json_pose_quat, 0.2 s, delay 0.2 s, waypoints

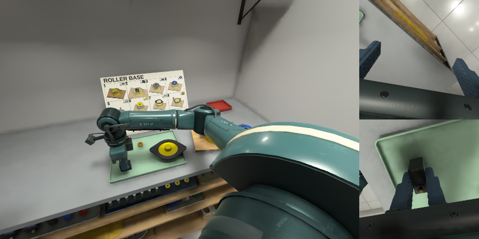R 487 -190 34, 0 0 -100, 87 -50 0, 20. L 442 98 324, 0 0 -100, 0 100 0, 110. Base. Head -48 35. Camera 88 -65 496, 55 -61 -57, -74 -67 0
{"right": {"position": [0.487, -0.190, 0.034], "rotation": [0.001, -0.866, -0.500, 0.002], "gripper": 0.020}, "left": {"position": [0.442, 0.098, 0.324], "rotation": [0.000, 0.000, -1.000, 0.000], "gripper": 0.110}, "base": [0.000, 0.000, 0.000], "head": [-0.835, 0.609]}

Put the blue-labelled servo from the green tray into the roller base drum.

{"right": {"position": [0.487, -0.190, 0.044], "gripper": 0.000}, "left": {"position": [0.443, 0.098, 0.324]}, "head": [-0.832, 0.610]}
